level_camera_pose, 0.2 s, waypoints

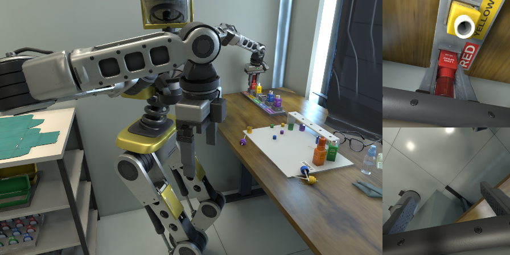R 10 284 467, 0 100 0, 38 -1 92, 110. L 344 498 1585, -5 98 19, -97 0 -24, 27. Base. Camera 569, -2 44 90, 100 3 0
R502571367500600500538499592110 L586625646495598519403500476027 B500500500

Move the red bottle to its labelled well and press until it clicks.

R503570368500600500538500592110 L586625646495598519403500476017
